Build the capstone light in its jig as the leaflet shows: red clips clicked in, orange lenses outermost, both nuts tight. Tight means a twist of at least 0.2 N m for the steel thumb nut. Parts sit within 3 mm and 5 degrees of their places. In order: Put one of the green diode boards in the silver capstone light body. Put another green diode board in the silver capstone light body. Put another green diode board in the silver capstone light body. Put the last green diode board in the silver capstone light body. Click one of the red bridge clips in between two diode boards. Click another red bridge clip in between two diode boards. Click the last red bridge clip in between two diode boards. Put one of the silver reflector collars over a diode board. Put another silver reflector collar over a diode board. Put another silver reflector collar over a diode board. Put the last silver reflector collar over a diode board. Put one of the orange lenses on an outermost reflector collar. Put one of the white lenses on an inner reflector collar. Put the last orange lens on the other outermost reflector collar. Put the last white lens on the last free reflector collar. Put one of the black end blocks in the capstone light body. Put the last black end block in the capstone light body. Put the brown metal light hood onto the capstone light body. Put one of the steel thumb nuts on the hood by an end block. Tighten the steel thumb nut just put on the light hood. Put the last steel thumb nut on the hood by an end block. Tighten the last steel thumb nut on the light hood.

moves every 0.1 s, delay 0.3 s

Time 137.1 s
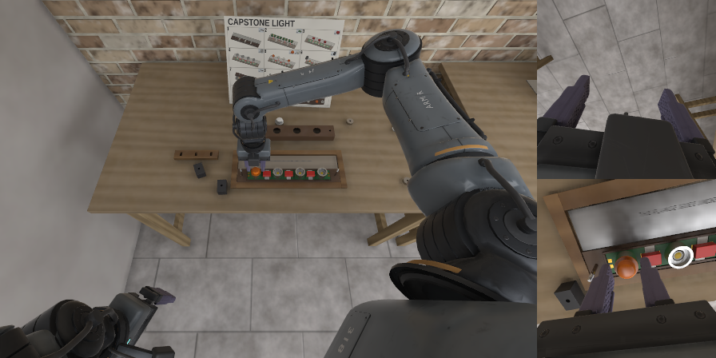C563 R494665345500600500600500500036e563571345 L450624235500600500545500589094e430507178 E448563

R517501549e501496501
R517502549500500499500
R517501550
R518502549
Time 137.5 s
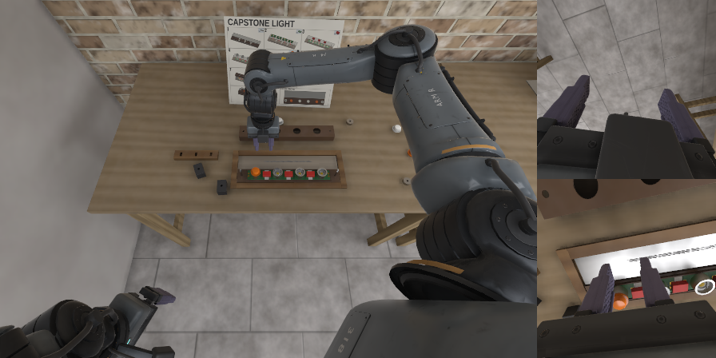C563 R502665366500600500600500500036e566570345 L450624235500600500545500589094e430507178 E448563

R517502547
R515502543
R511501533
R507500522
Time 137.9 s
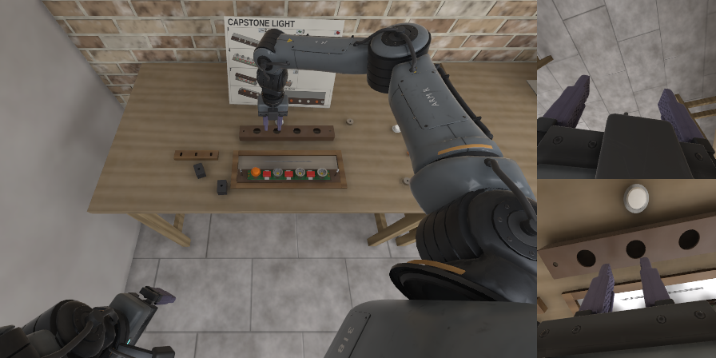C563 R509665388501600499600499500036e560571345 L450624235500600500545500589094e430507178 E448563

R504500511
hold
hold
R500510500
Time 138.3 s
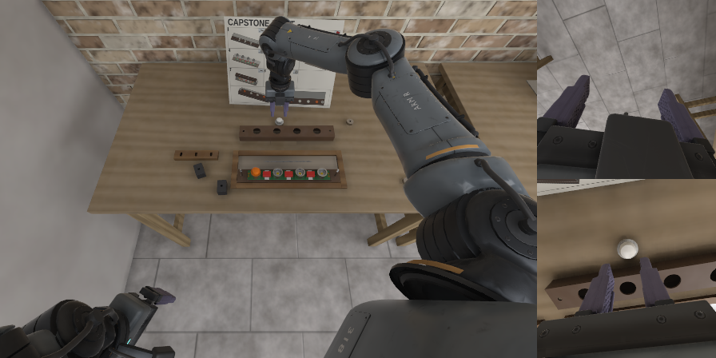C563 R514666401501600500600499500036e552572344 L450624235500600500545500589094e430507178 E448563

R501519501
R501522500500500501500
R500521501
R501518501
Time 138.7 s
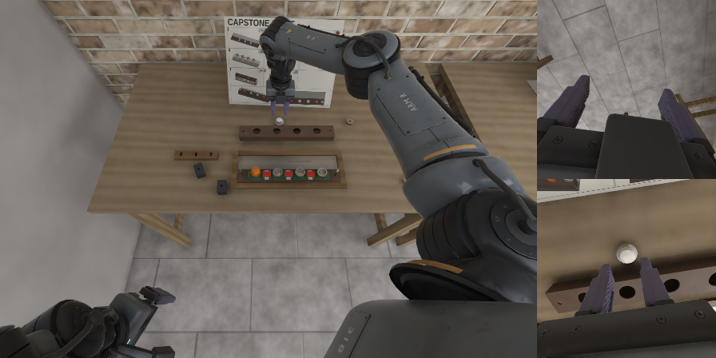C563 R514669402501600500600499500036e551575344 L450624235500600500545500589094e430507178 E448563

R500514500
R500508500
hold
hold
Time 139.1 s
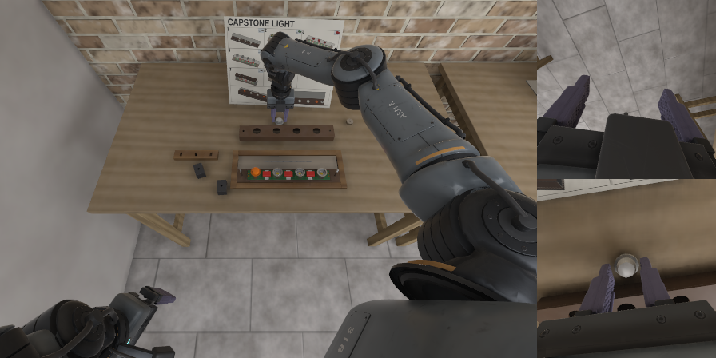C563 R514677402500600500600500500036e549580343 L450624235500600500545500589094e430507178 E448563

R500499501501500500464
hold
R500500500
hold
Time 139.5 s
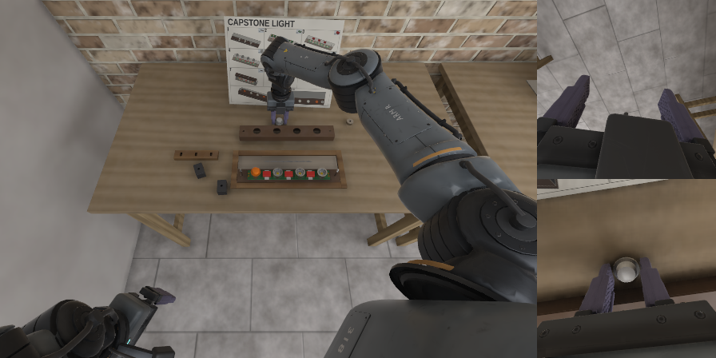C563 R514678402500600500600500500036e549580343 L450624235500600500545500589094e430507178 E448563

hold
hold
hold
hold
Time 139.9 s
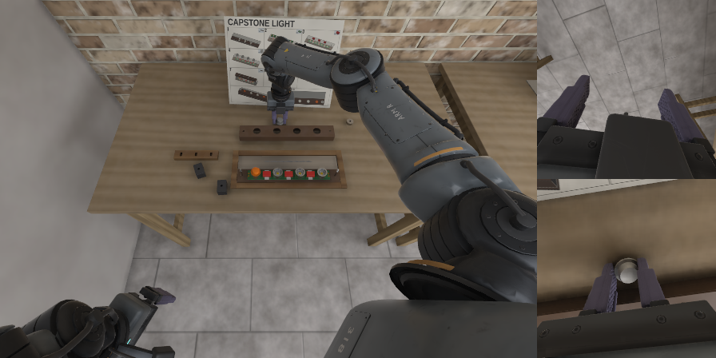C563 R514678402500600501600500500029e549580343 L450624235500600500545500589094e430507178 E448563

R500500499500500500510
R500500499500500500507
R500500500
hold
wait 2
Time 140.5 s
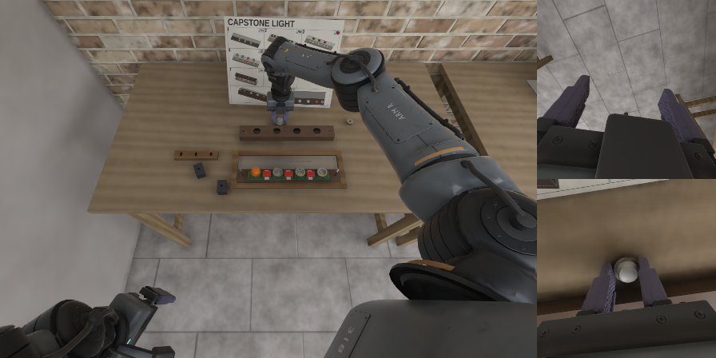C563 R514678402500600501600500500039e549580343 L450624235500600500545500589094e430507178 E448563

R500499500
R500498500
R500498501
hold
R500499500
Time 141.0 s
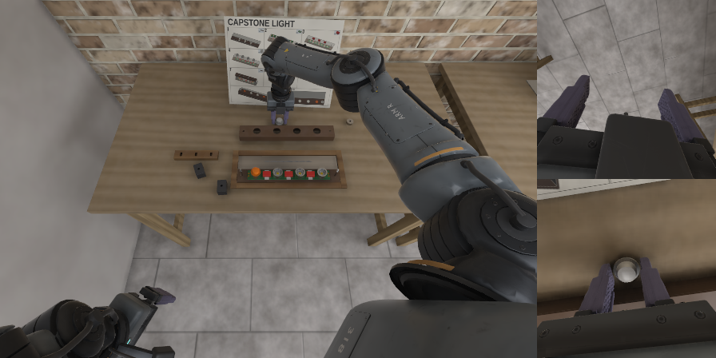C563 R514678402500600501600500500036e549580343 L450624235500600500545500589094e430507178 E448563

hold
R500500500
R500500500500500500464
hold
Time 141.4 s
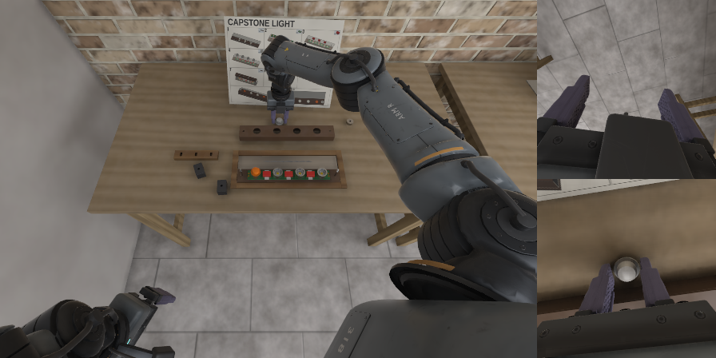C563 R514677402500600501600500500036e549580343 L450624235500600500545500589094e430507178 E448563

R500500500
hold
hold
hold
hold
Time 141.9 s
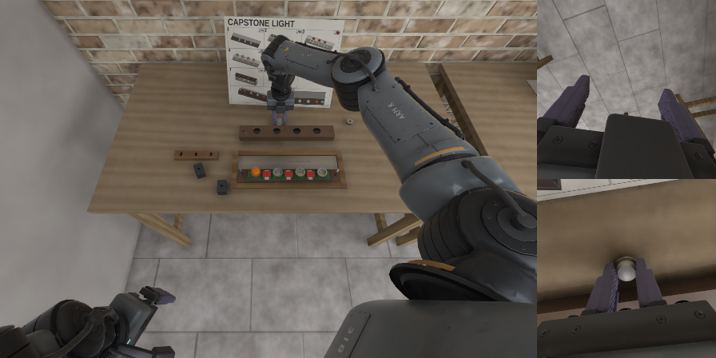C563 R514677402500600501600500500024e549580343 L450624235500600500545500589094e430507178 E448563

hold
R500488500
R500474499
R500464493
R499463482499500500500
R499475467e535479504
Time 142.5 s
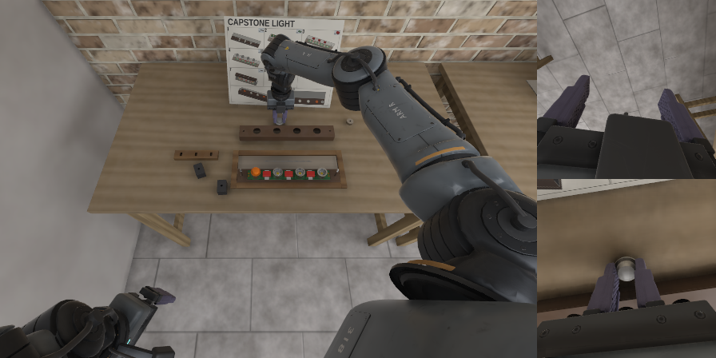C563 R514674402500600501600500500024e552576344 L450624235500600500545500589094e430507178 E448563

R498490454e536487502
R498498448e533498500
R498500448e527502499
R498501448e521500499
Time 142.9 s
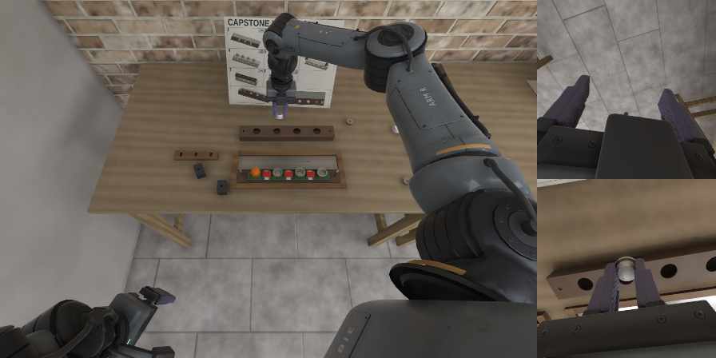C563 R514661391500600501600500500024e568567345 L450624235500600500545500589094e430507178 E448563

R497500448
R497500448
R498502448
R498507452
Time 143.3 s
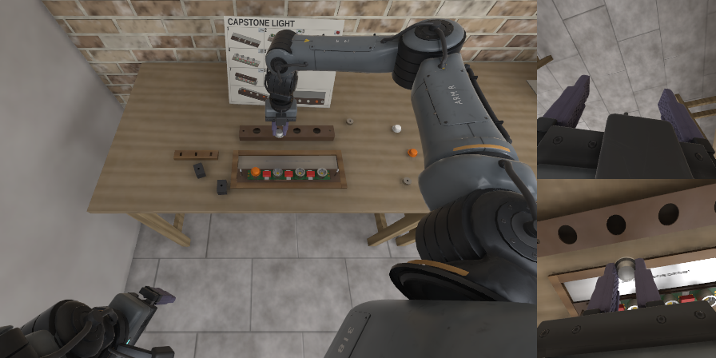C563 R513660368500600501600500500024e578567344 L450624235500600500545500589094e430507178 E448563

R498511459
R498516475
R499517490
R500511498
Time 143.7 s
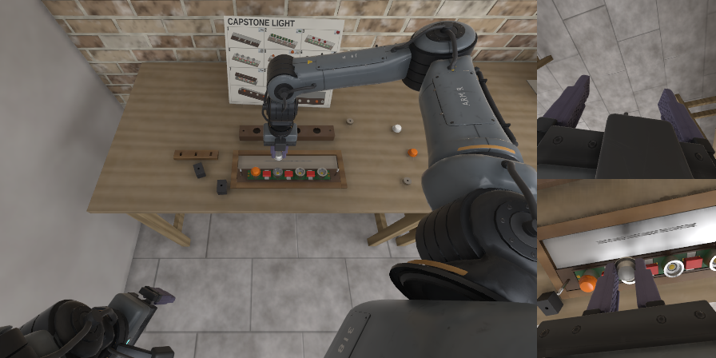C563 R512662346500600501600500500024e580569344 L450624235500600500545500589094e430507178 E448563

hold
hold
hold
R500501500
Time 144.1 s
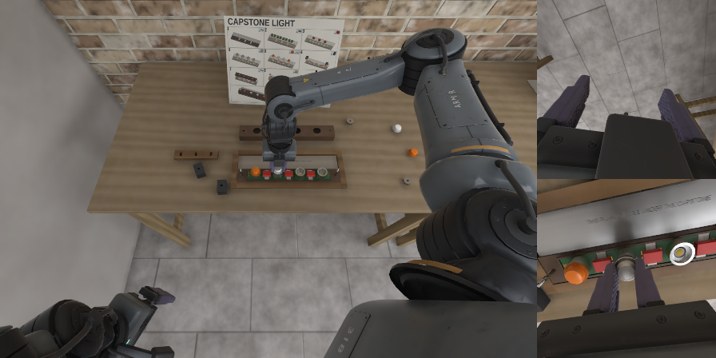C563 R511668342500600500600500500024e579571344 L450624235500600500545500589094e430507178 E448563

R501503500
R501504499
R500505500
R500505500
R500505500
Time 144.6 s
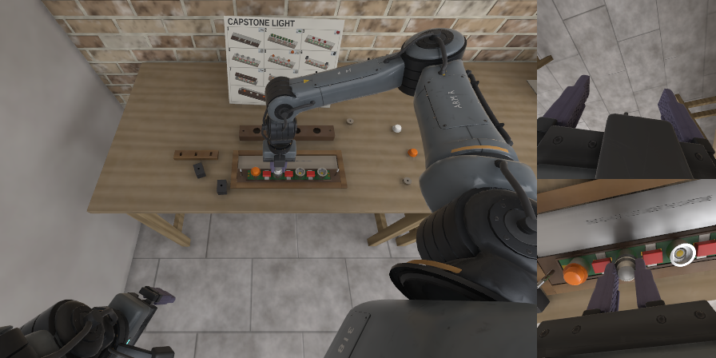C563 R512668342500600500600500500024e579571344 L450624235500600500545500589094e430507178 E448563

R500504500
hold
hold
R500501500500500500512
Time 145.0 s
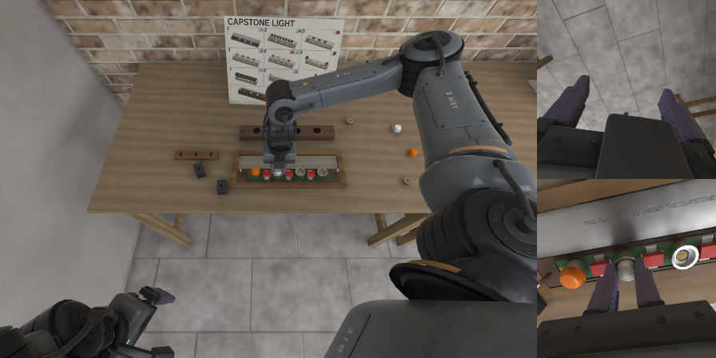C563 R512671342500600500600500500024e578572344 L450624235500600500545500589094e430507178 E448563

hold
hold
hold
hold
hold
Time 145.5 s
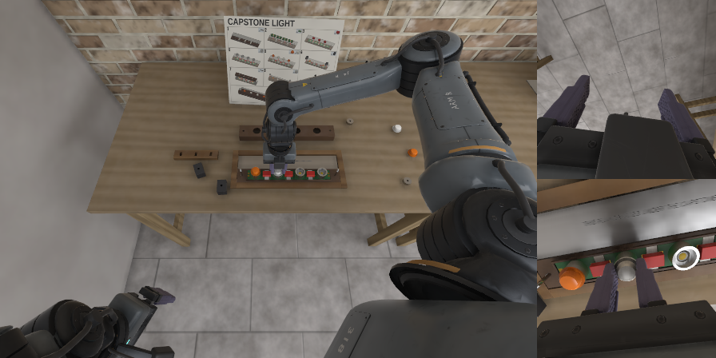C563 R512671342500600500600500500036e578572344 L450624235500600500545500589094e430507178 E448563

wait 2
R505488501
R512477502
R529481505
R545491508
R553497509
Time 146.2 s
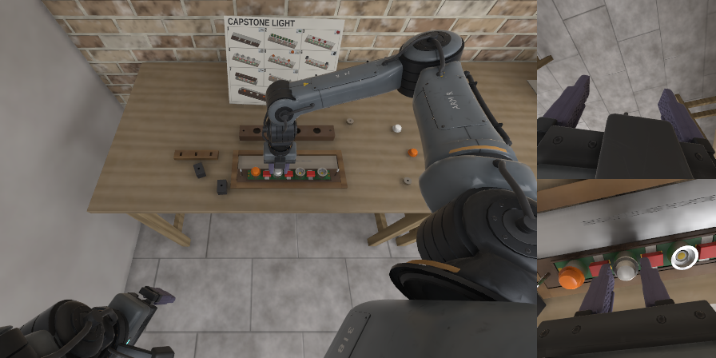C563 R513667342500600500600500500036e582571344 L450624235500600500545500589094e430507178 E448563

R553499509
R553501509
R553501509
R554501509
